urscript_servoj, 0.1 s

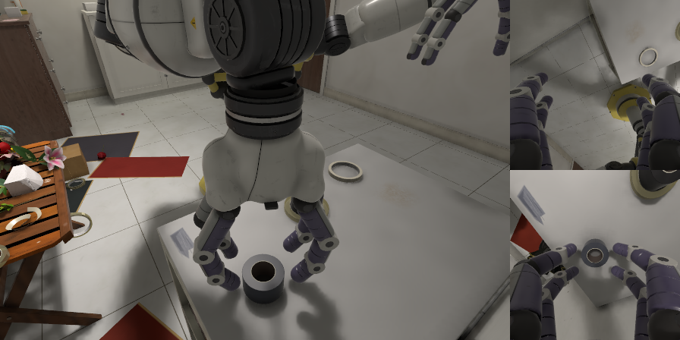R joints 118 -1 -110 35 115 -91 -56, 980 -76 72, 0 0 -100, 0 100 0, 78, tips 30 -52 234, 29 52 234, -29 52 235, -29 -52 235. L joints 152 57 -110 102 -60 106 -45, 624 475 299, 0 0 -100, 0 -100 0, 202, tips 29 117 235, 29 -117 235, -29 -117 235, -29 117 235. Torso joints 164. Camera 1258 -116 436, -82 9 -56, 12 99 -2
servoj([2.0607, -0.0248, -1.9231, 0.6055, 2.0112, -1.5932, -0.9830]) # right
rq_move(157) # right
set_thumb([0.030, -0.052, 0.234]) # right
set_index([0.029, 0.052, 0.234]) # right
set_middle([-0.029, 0.052, 0.235]) # right
set_ring([-0.029, -0.052, 0.235]) # right
servoj([2.6599, 1.0001, -1.9221, 1.7841, -1.0459, 1.8555, -0.7922]) # left
rq_move(0) # left
set_thumb([0.029, 0.117, 0.235]) # left
set_index([0.029, -0.117, 0.235]) # left
set_middle([-0.029, -0.117, 0.235]) # left
set_ring([-0.029, 0.117, 0.235]) # left
set_torso([0.164])

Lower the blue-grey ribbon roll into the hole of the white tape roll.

servoj([2.0408, -0.0115, -1.9177, 0.6348, 1.9946, -1.5680, -0.9679]) # right
rq_move(176) # right
set_thumb([0.030, -0.042, 0.234]) # right
set_index([0.029, 0.042, 0.234]) # right
set_middle([-0.029, 0.042, 0.235]) # right
set_ring([-0.029, -0.042, 0.235]) # right
